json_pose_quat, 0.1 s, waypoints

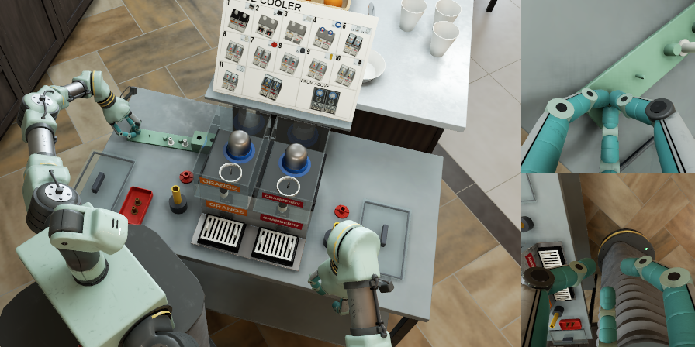R 393 -326 406, 0 -1 -100, -100 0 0, 31, tips 0 -23 147, 20 12 147, -21 12 147. L 442 594 23, 26 -35 -90, 54 -72 44, 3, tips 0 9 147, 7 -2 146, -11 -3 146. Base. Camera -34 -498 1512, 39 38 -84, 74 -67 4
{"right": {"position": [0.393, -0.326, 0.406], "rotation": [0.002, 0.707, -0.707, 0.002], "gripper": 0.031, "thumb": [0.000, -0.023, 0.147], "index": [0.020, 0.012, 0.147], "middle": [-0.021, 0.012, 0.147]}, "left": {"position": [0.442, 0.594, 0.023], "rotation": [0.212, 0.924, 0.310, 0.070], "gripper": 0.003, "thumb": [0.000, 0.009, 0.147], "index": [0.007, -0.002, 0.146], "middle": [-0.011, -0.003, 0.146]}, "base": [0.000, 0.000, 0.000]}

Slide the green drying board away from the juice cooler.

{"right": {"position": [0.393, -0.325, 0.406], "rotation": [-0.002, 0.708, -0.706, 0.003], "thumb": [0.000, -0.022, 0.147], "index": [0.020, 0.011, 0.147], "middle": [-0.020, 0.012, 0.147]}, "left": {"position": [0.443, 0.594, 0.023], "gripper": 0.007, "thumb": [0.000, 0.011, 0.147], "index": [0.010, -0.004, 0.146], "middle": [-0.013, -0.005, 0.146]}, "base": [0.000, 0.001, -0.002]}
